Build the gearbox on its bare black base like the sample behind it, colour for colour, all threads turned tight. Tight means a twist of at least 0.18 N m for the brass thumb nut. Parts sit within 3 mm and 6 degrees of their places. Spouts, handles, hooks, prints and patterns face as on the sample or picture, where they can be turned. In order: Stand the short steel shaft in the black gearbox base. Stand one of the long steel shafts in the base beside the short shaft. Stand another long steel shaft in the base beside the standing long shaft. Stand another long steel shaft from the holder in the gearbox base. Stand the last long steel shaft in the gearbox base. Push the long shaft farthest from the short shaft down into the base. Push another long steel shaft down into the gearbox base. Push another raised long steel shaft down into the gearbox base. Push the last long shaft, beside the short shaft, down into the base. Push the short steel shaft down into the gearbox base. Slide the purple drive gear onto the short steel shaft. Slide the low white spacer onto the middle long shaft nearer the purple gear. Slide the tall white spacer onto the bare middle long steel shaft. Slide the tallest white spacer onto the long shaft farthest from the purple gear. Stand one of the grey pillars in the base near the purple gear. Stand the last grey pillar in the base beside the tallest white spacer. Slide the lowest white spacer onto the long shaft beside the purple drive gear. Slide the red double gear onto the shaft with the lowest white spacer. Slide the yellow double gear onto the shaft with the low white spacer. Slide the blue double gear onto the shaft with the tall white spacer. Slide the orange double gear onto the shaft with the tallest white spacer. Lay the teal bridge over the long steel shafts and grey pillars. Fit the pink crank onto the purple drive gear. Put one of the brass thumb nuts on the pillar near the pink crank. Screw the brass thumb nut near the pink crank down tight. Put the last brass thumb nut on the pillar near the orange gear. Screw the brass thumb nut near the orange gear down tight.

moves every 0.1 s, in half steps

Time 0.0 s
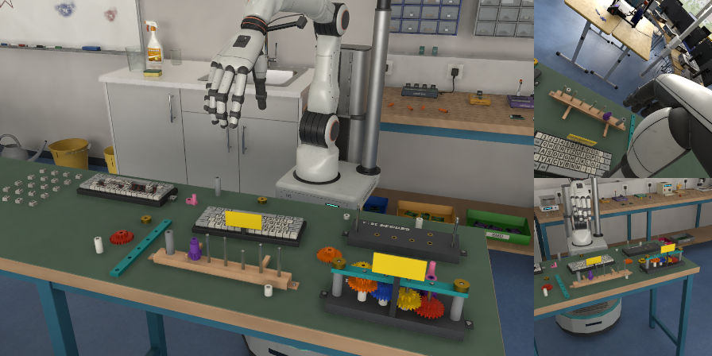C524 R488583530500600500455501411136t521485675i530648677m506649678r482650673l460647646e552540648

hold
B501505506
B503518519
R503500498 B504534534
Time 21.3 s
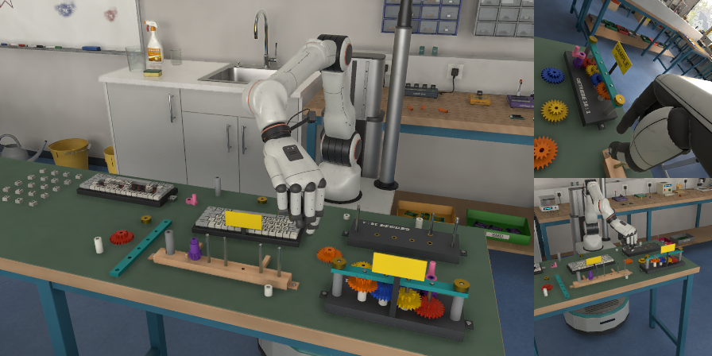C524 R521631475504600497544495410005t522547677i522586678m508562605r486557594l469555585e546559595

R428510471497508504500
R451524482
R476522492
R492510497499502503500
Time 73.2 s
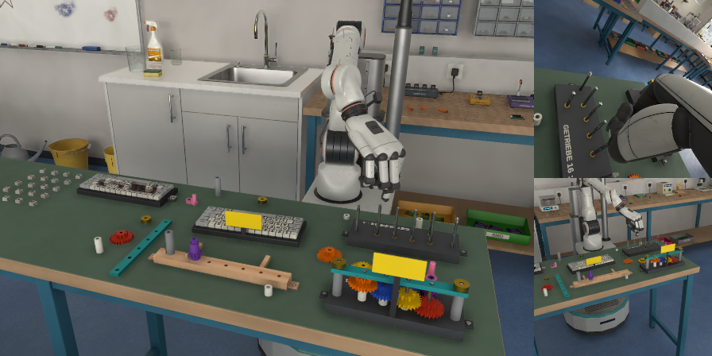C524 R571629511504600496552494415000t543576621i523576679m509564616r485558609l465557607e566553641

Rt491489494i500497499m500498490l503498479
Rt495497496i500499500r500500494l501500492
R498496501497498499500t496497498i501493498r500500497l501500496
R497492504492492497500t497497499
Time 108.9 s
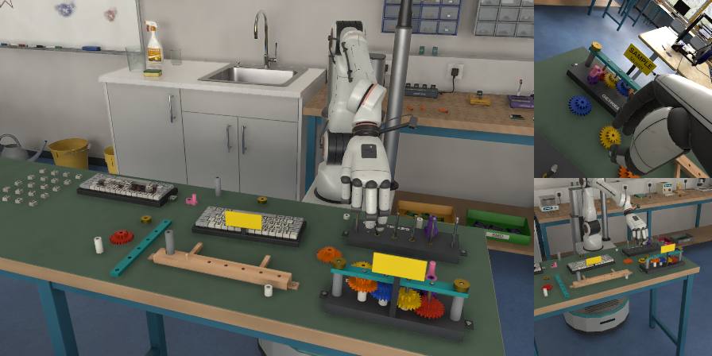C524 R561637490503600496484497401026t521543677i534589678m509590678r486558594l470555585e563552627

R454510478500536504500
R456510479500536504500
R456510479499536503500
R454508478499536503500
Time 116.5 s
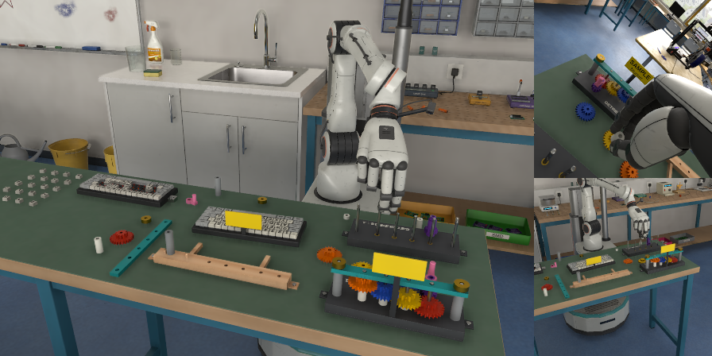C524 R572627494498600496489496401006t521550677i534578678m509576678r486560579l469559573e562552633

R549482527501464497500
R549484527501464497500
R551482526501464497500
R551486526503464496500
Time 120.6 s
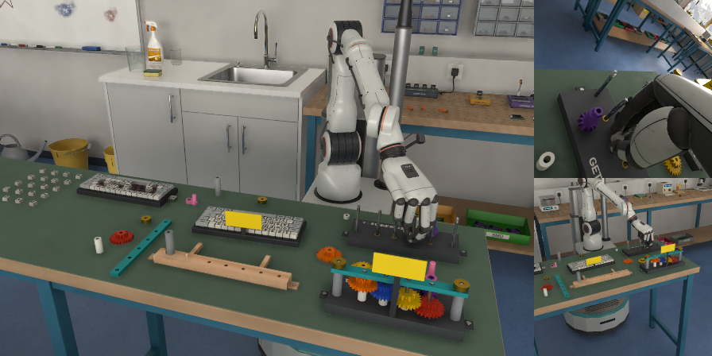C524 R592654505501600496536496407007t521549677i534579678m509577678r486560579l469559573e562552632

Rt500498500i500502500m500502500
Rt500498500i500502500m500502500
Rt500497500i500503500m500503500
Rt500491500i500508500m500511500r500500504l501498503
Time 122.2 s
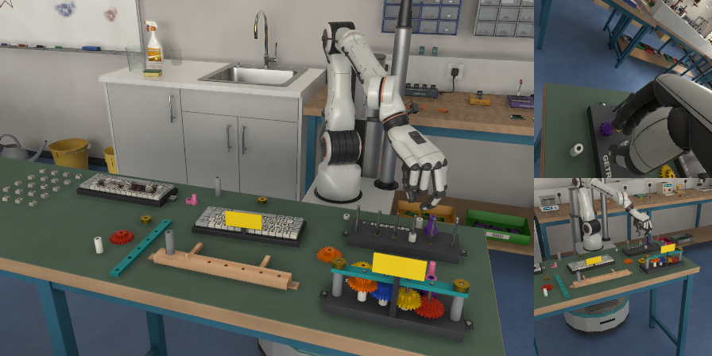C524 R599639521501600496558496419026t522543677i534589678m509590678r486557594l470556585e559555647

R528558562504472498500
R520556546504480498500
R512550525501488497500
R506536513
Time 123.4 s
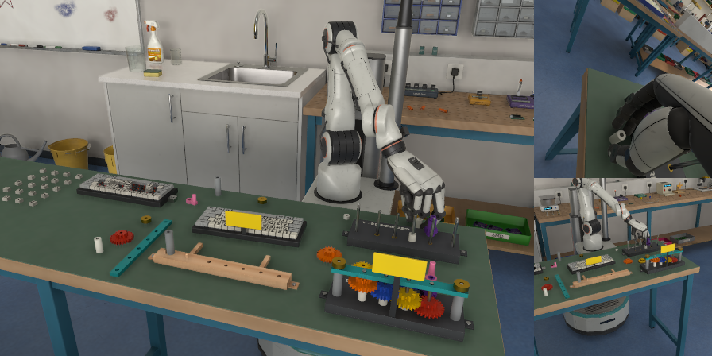C524 R603659530503600498569497427026t522543677i534589678m509590678r486557594l470556585e559554645

R498504501
hold
hold
R500498500t500502500i500497500m500497500
R500498500497502499500t500504500i500494500m500494500
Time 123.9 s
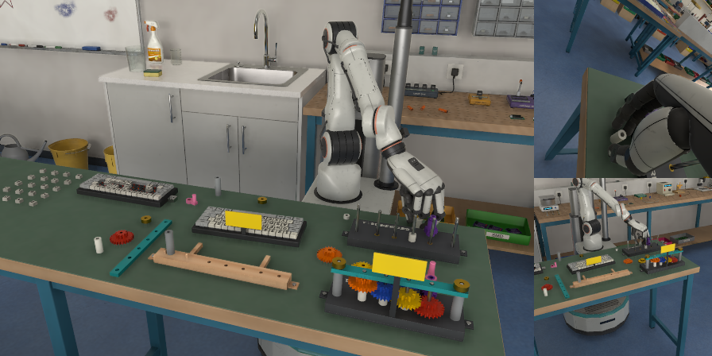C524 R604659530503600498568496427023t522544677i534588678m509588678r486557594l470556585e559554645

Rt500504500
R498498501500500500500t500504500i500494500m500494500
Rt500504500i500494500m500494500
Rt499504500i500494500m500494500
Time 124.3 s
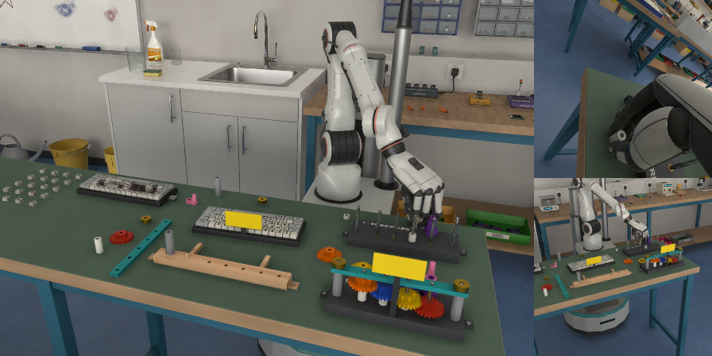C524 R604659530503600497568496427010t522549677i534580679m509580678r486557594l470556585e559554646

Rt499504500i499494499m500494499
Rt500499500i499499499m500494499
Rt501504499i499497499m500498499r500500499
Rt501510497i499496499m500498498r500500496l500500497
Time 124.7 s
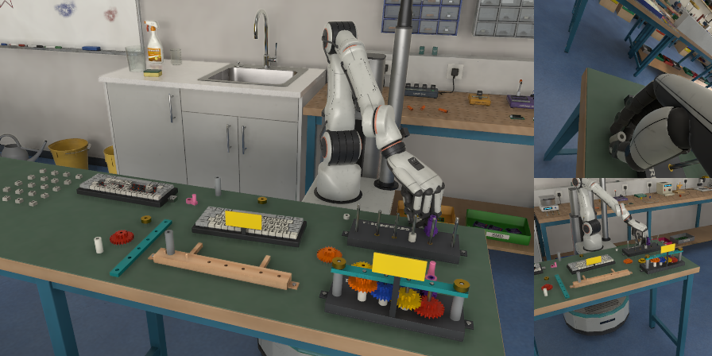C524 R604659530503600497568496427008t521548677i534578678m509577678r486557593l470556584e559554646

R498496501l501501496
R497480499500502500500r500500496
R493458495500504500500t501508498r500500496l501501496
R482440487500508500500r500500496
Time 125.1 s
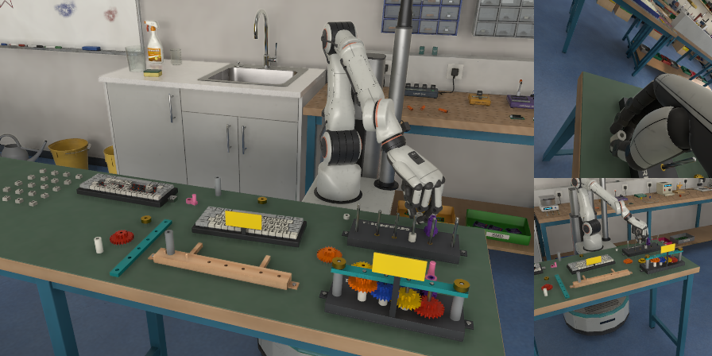C524 R603653529503600497567496425006t521550676i534578679m509578678r486557587l470557579e559555648

R472430476500512500500i499495498m499496499r500501496l500501497
R463426465500516500500t501509497i499494498m499496498r499501496l500501497
R455428458500520500500t501510497m500495498r499501496l500501497
R450434453501524502500t501511497r500501496l500501497
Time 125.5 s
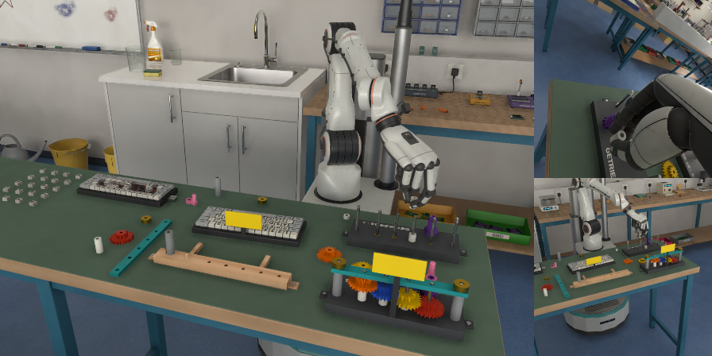C524 R594637521503600497556495417006t521550676i534578678m509577678r486558583l469558575e560555649

R449438451501526502500r500501497l500501497
R452446452501524502500r500502498
R455454458501520502500
R463472467499516503500r499502499
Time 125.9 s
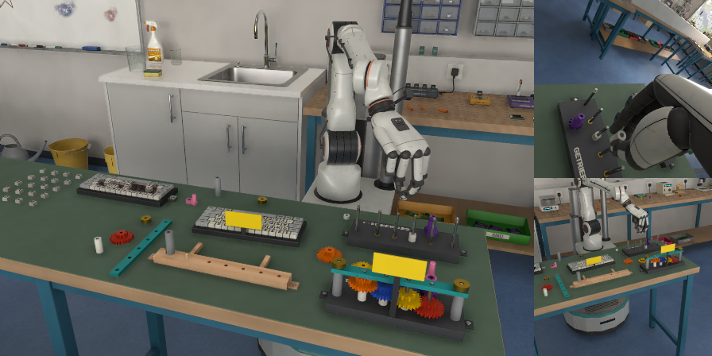C524 R584626511502600497541497409006t521551676i534578678m509578678r486560580l469559573e562554645

R472488476498514501500
R487498487
Rt501509497m499496498
Rt501508498i499495498
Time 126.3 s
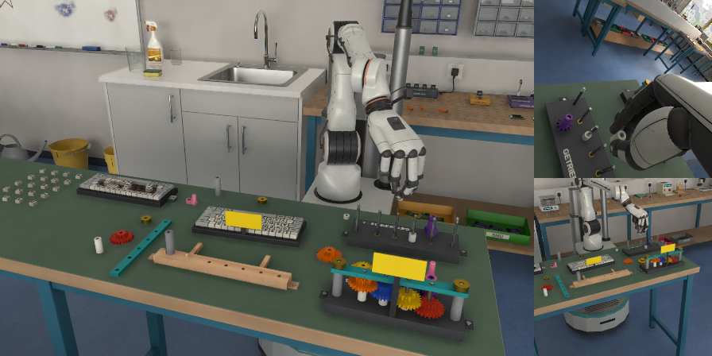C524 R582625508502600497537496407006t521551676i534578678m509578678r485560580l469559573e562554643

Rt501507498m500497498
R498502501i499496498m500497499
R498520501499500498500
R497538499500502496500
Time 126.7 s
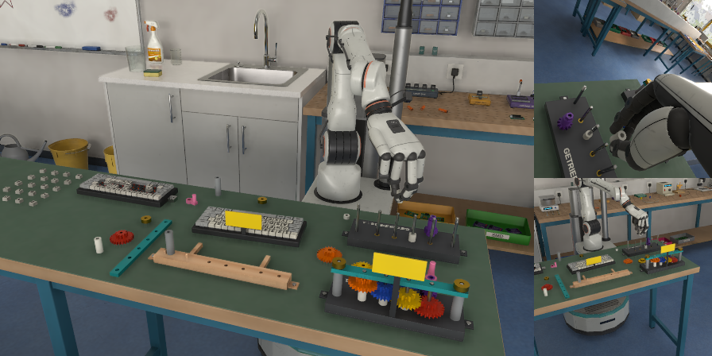C524 R582629508503600497537496407006t521550676i534578678m509578678r485560580l469559573e562554643

R497540499500502496500
R497530499
R498516501499500498500
hold
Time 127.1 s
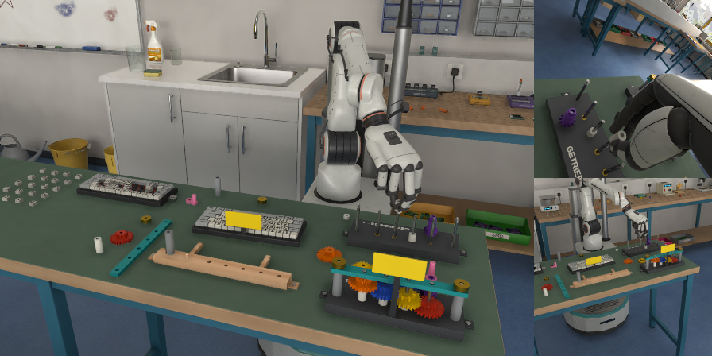C524 R581634508505600497536495407006t521550676i534578678m509578678r485560580l469559573e563553641

hold
hold
R501500502
R501502502501498497500
R501508502
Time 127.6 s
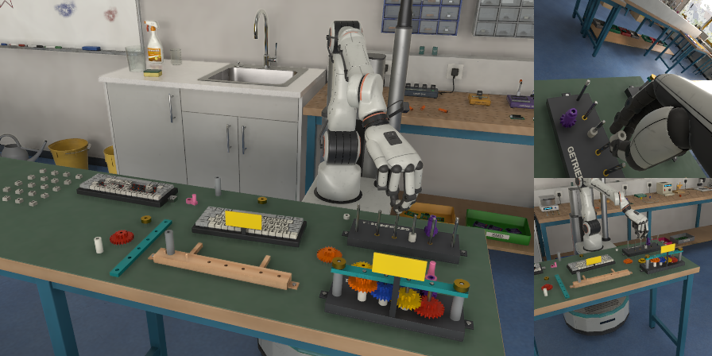C524 R582634508506600497536495407006t521550676i534578678m509578678r485560580l469559573e563553641

R498512501500500500500
hold
Rt501509498i498495499
Rt501510497m500496498
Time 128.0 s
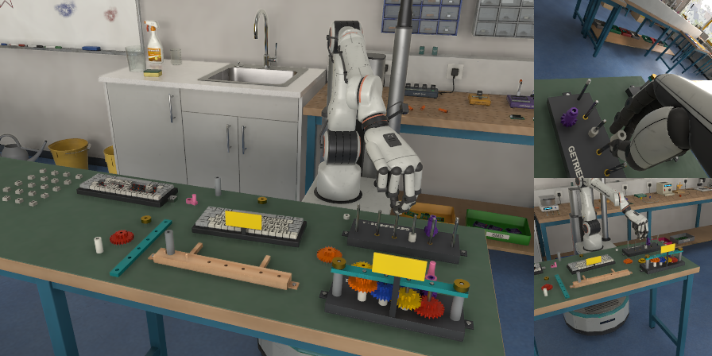C524 R582635508506600497536495407006t521551676i534578678m509577678r485560580l469559573e563553641

Rt502511497i498494498
hold
R497498499501500497500t501510497
R497492499502500495500i499493498
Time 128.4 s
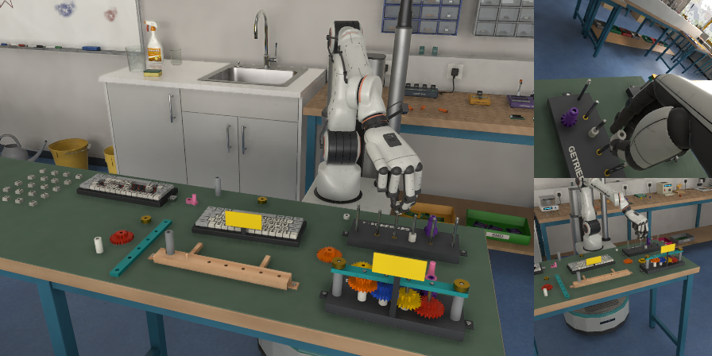C524 R582635508506600497536495407006t522551676i534578678m509577678r485560580l469559573e563553641

R497492499502500495500
hold
hold
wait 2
R498502501
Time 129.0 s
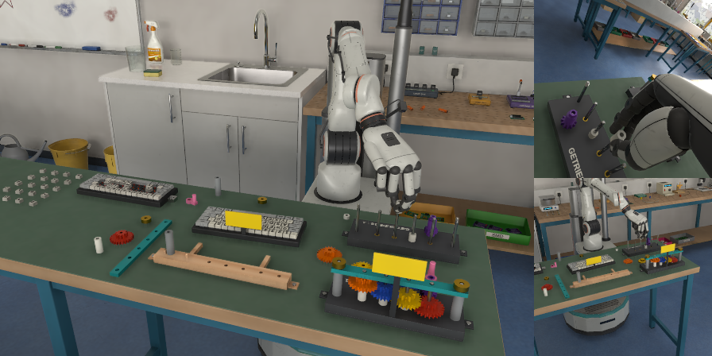C524 R582634508508600498536495407005t522551676i535578679m509577678r485560580l469559573e563553640

R498506501
R498510501
R498508501
hold
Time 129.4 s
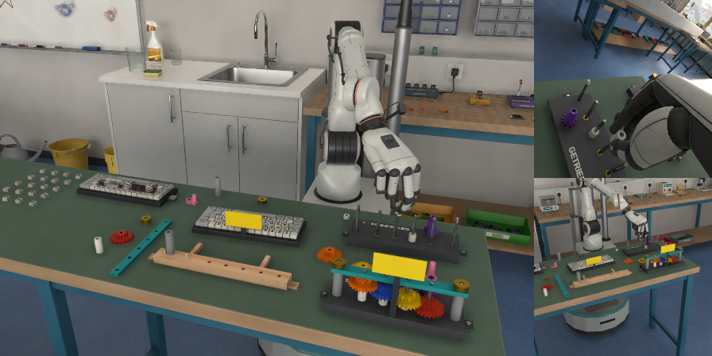C524 R582636508509600498536495407005t522551676i534578679m509577678r485560580l469559573e563553640

hold
hold
R496502506
R495504509
R496504506
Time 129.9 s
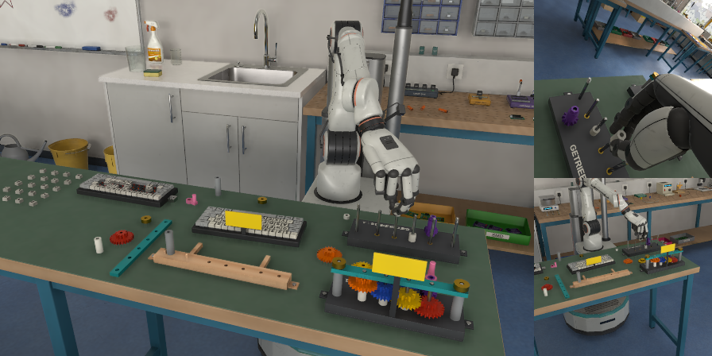C524 R581637509508600498536495407005t522551676i535578679m509577678r485560580l469559573e563553640

hold
hold
hold
R500524500
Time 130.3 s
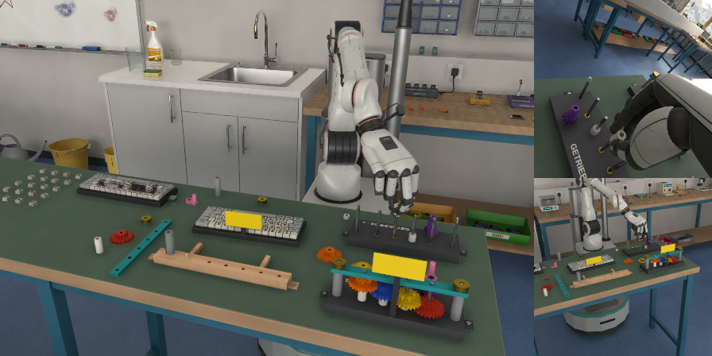C524 R581637509508600498536495407005t522551676i535578679m509577678r485560580l469559573e563553641

R500550500
R500562500
R500556500
R498544501
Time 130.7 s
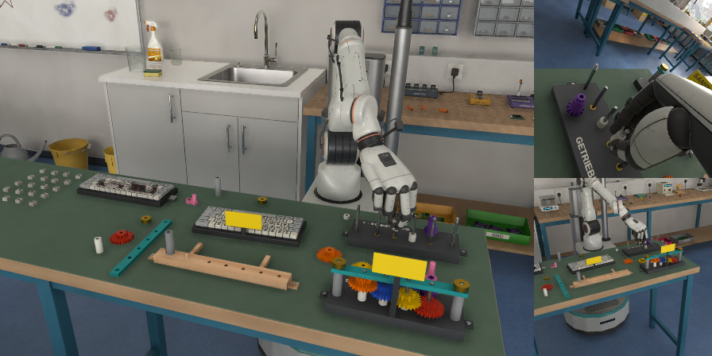C524 R581649508508600498536495407005t521551676i534578679m509577678r485560580l469559573e563553637

R499532503
R499516503
hold
R498500501
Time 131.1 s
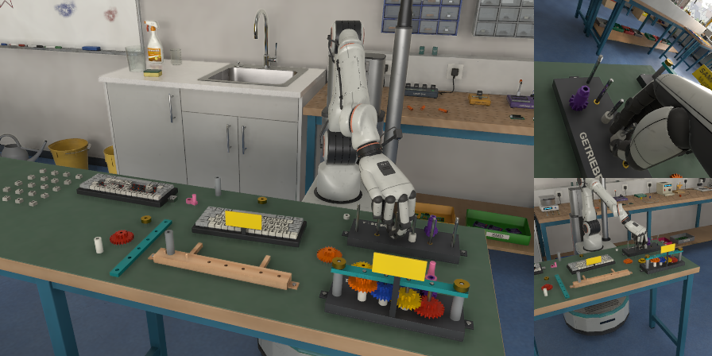C524 R581653509509600498536495407005t521551676i534578679m509578678r485560580l469559573e563552635

hold
Rt501508498i498495498m500497499
Rt500503499i499498499m500499499
Rt500499500i500501500m500501500
Rt500499500i500501500m500501500
Rt500498500i500502500m500502500
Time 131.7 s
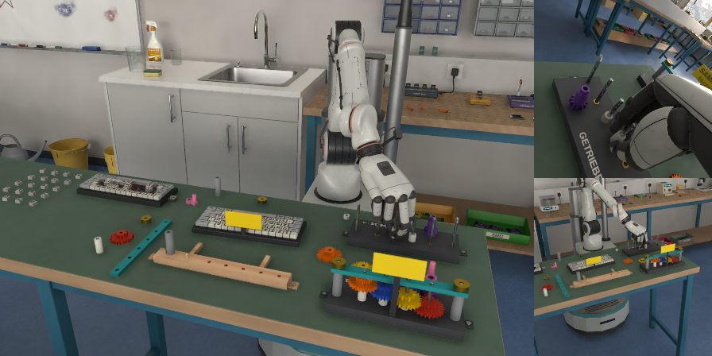C524 R581653508508600498536495407009t521549676i534579679m509579678r485560580l469559573e563552635

Rt500498500i500502500m500503500
Rt500494500i500507500m500508500r500499502l500499502
Rt500493500i500511499m500510500r501496504l500500504
Rt500496500i500508499r500498508l500499505
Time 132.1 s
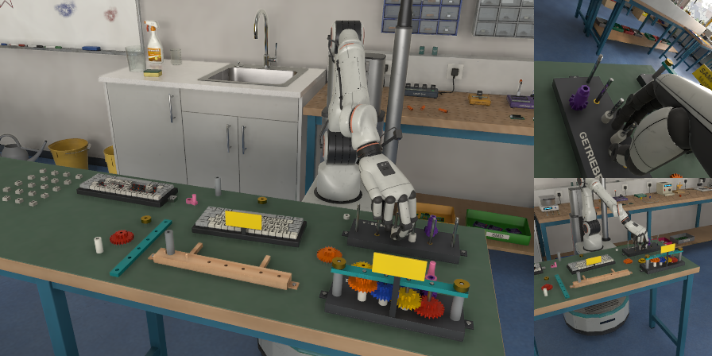C524 R581654508508600498536495407024t521543676i534588678m509588678r486558583l468559575e563552635

Rr500499506l502496505
R498494501i499500500r500500504l502497505
R498472501r500500503l501499505
R496446502r500500503l500501504
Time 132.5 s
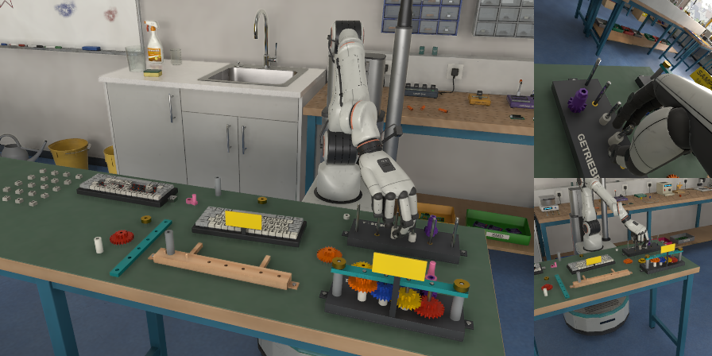C524 R581650508509600498536495407026t521542676i533590678m509590678r486557590l470556582e563553636

R486426503500504500500r500500503l500500503
R469416500500508500500r500500503
R444420499500512500500r500500503
R421434499501516502500
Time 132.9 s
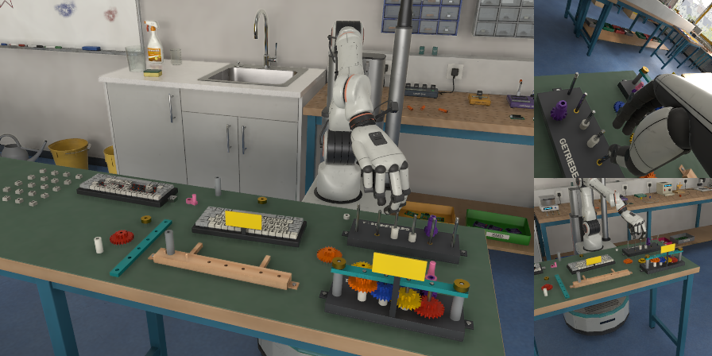C524 R572633508508600496530494405026t521542676i533590678m509590678r486557593l470555584e564553642

R405452498501518502500
R398468497501520502500
R392482498501522502500
R394490497502522504500
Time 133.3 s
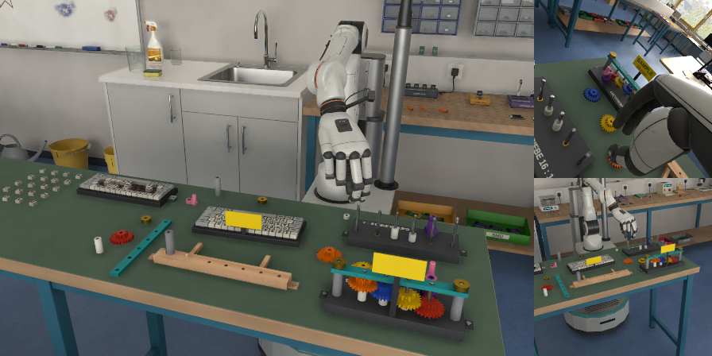C524 R550626507507600495515494401026t521542676i533590678m509590678r486557594l470555584e567553641

R392498498502524504500
R392502498502524504500
R392508498502522504500
R391510496500522504500
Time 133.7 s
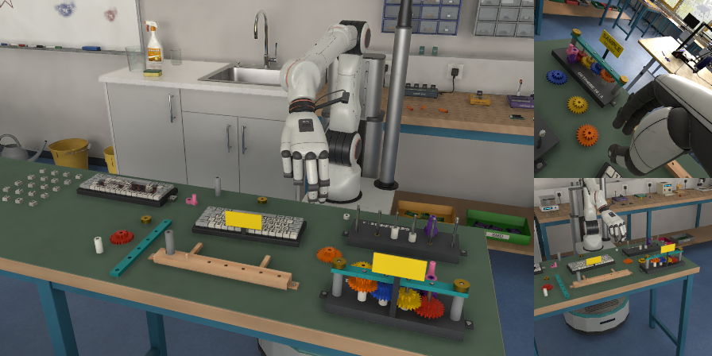C524 R527627507506600495498495400026t521542676i533590678m509590678r486557594l470555584e568553635

R391512496499524503500
R392512498499524503500
R394514499502522504500
R394512497502522504500
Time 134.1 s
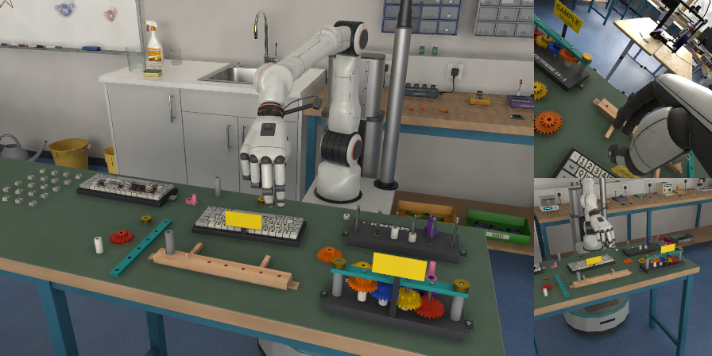C524 R503630506505600495481496402026t521542676i533590678m509590678r486557594l470555584e564552627

R394512497500524504500
R392512498500524504500
R392514498502524504500
R392514498502522504500
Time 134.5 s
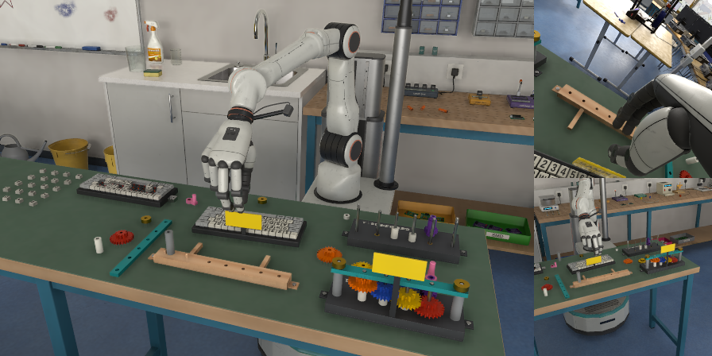C524 R480632505503600495464497407026t521542676i533590678m509590678r486557594l470555584e556552618

R392512498500522504500
R394512497500524504500
R392512498500524504500
R394512497499522503500
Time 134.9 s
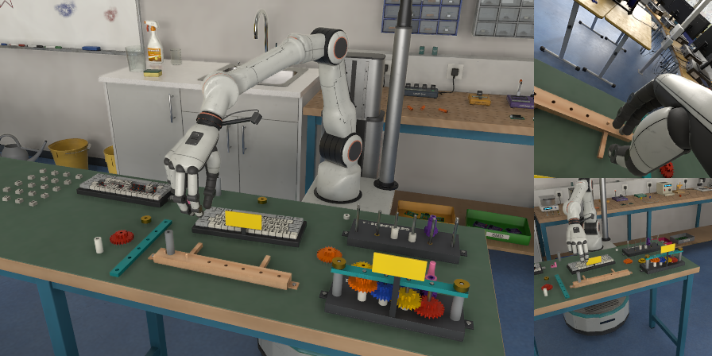C524 R457635504501600496449497414026t521542676i533590678m509590678r486557594l470555584e545555609

R392512498499522503500
R394514497500524504500
R395512496500524504500
R394512497500524504500
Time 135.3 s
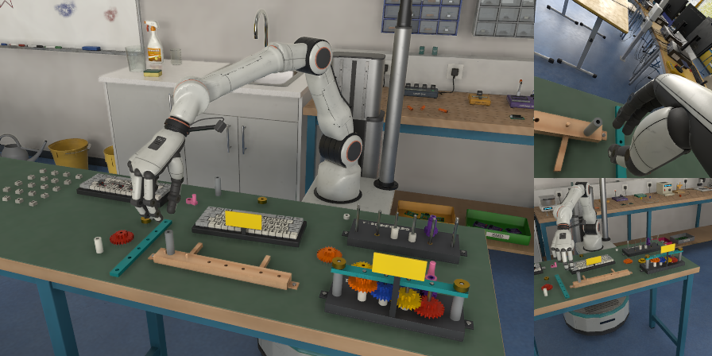C524 R436637503500600496437497422026t521542676i533590678m509590678r486557594l470555584e532561601

R394512499502522504500
R394512497502522504500
R394512497500524504500
R395516496500522504500
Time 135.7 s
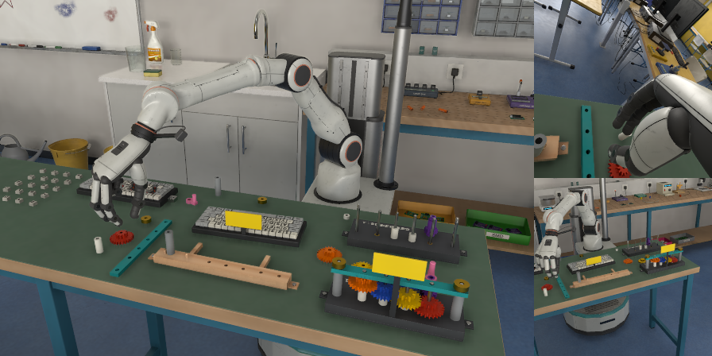C524 R410641502499600498423498436026t521542676i533590678m509590678r486557594l470555584e518571592

R407524497499520503500
R419532498499518503500
R444538499500512504500
R472538498500506504500
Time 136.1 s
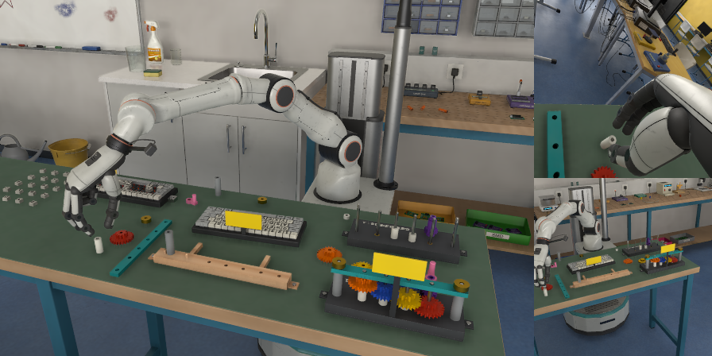C524 R395648502498600498417498444026t521543676i533590678m509590678r486557594l470555584e506584586

R491524500
hold
hold
hold
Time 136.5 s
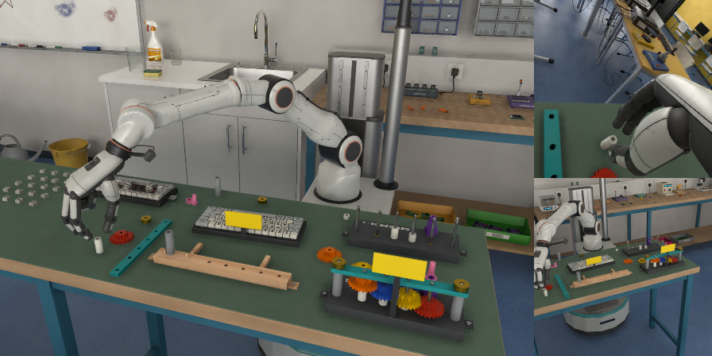C524 R394650502497600498417497445026t521543676i533590678m509590678r486557594l470555584e505585586

hold
hold
R504496500
R506496499
hold
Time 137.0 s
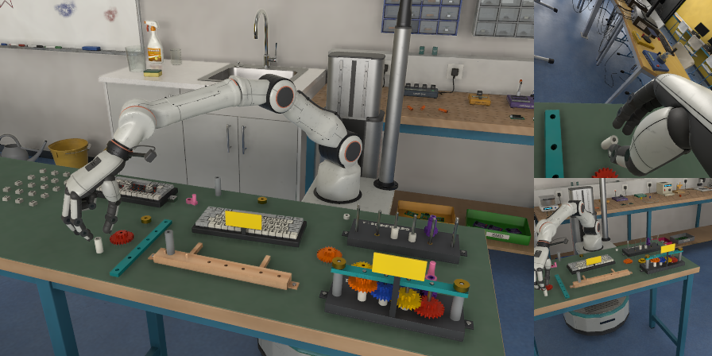C524 R394650502497600498417496445026t521543676i533590678m509590678r486557594l470555584e506585586

hold
hold
R501516502
R501532502500502500500
R501536502
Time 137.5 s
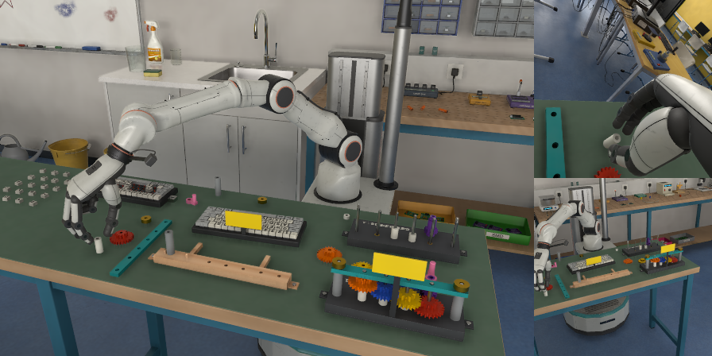C524 R394654502497600498416497445026t521543676i533590678m509590678r486557594l470555584e506585586

R503524501
R503510501
R503502501
hold
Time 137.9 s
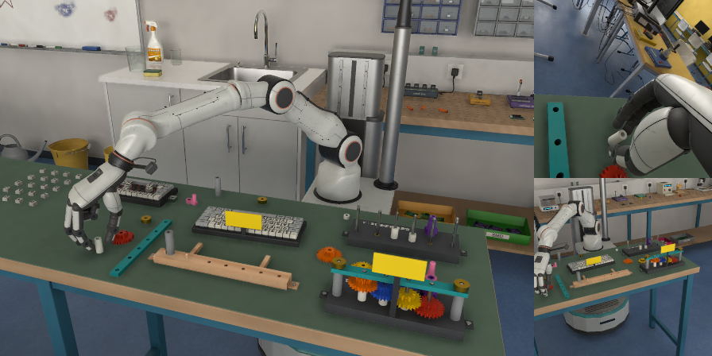C524 R394657502497600498416497446026t521543676i533590678m509590678r486557594l470555584e505585585

hold
Rt500504500i500496500m500495500
hold
R503496501498498501500t500504500i500496500m500495500
Rt500504500i500496500m500495500
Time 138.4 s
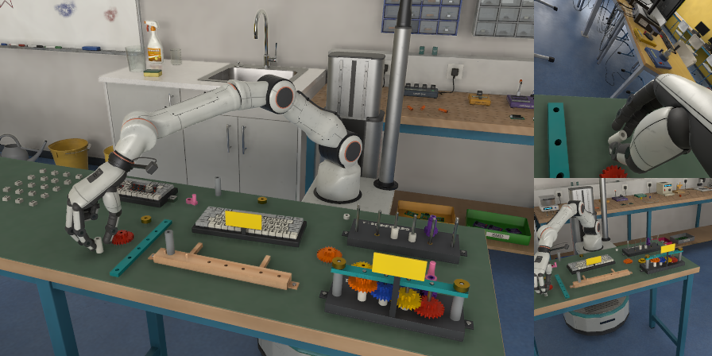C524 R394657501497600497417496445017t521547676i533585678m509585678r486557594l470555584e506585586

R502498504500500500500t500504500i500496500m500495500
Rt500504500i500496500m500495500
R503498501t500504500i500496500m500495500
Rt500499500i500496500m499500500
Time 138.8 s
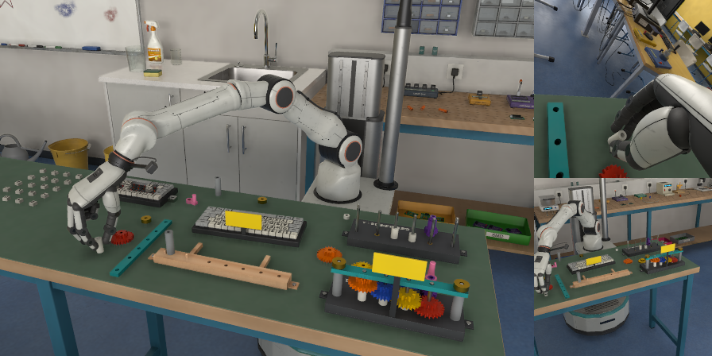C524 R394657502497600498416496445010t521549677i534581678m509580679r486557594l470555584e506585586

Rt500502499i500499500m500498499
Rt500507498i500499499m500497498r500500498l501500499
R503494501t501508498r500500496l501501496
R510472502t501508498i499498499m500496498r500500496
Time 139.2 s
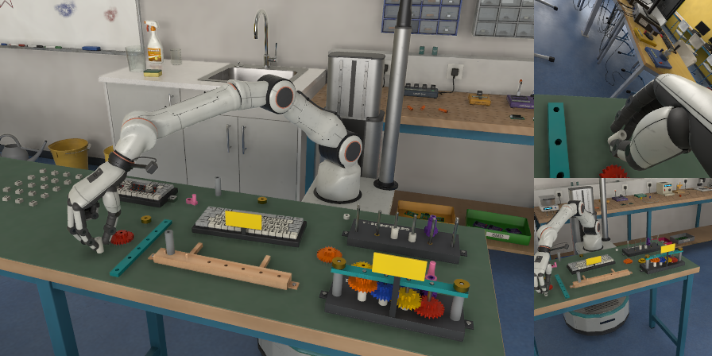C524 R394657502497600498416497445008t522551676i534581678m509580678r486557591l470556582e506585586

R521448503500496500500t500508498i499497499r500500496l501501496
R549438505500490500500i499496499m499496498r500500496l501501497
R579444506500486500500r500500496l500501497
R597456506500482500500r500501496l500500497
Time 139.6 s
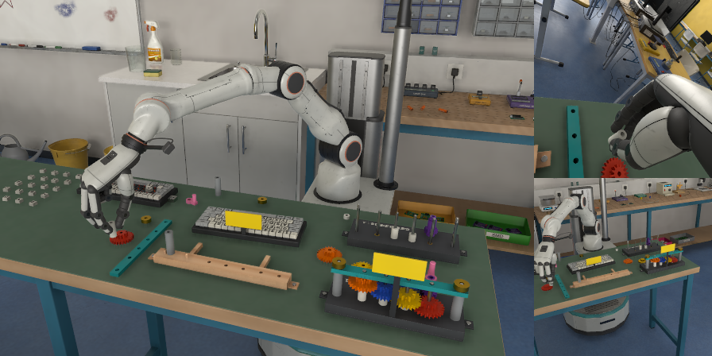C524 R407645502497600497421495439007t523552676i533581678m508579677r486557586l470557577e513576590

R606466508500480500500t499508497m500495498r500501496l500501497
R609476509501478497500t499510497i499495498r500501496l500501497
R611480508501478497500r499501496l500501497
R608482507501480497500r499501497
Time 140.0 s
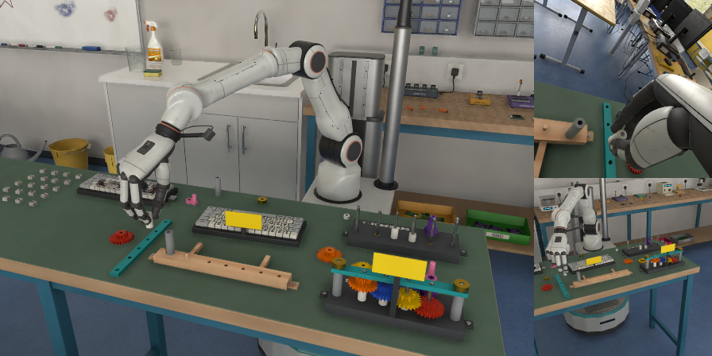C524 R427640504496600496431495428006t522552676i533580678m509579677r486558582l469558574e529563598

R610480506501480497500r499502498l500501498
R609480509501478497500
R609480509501478497500
R608480507503478496500
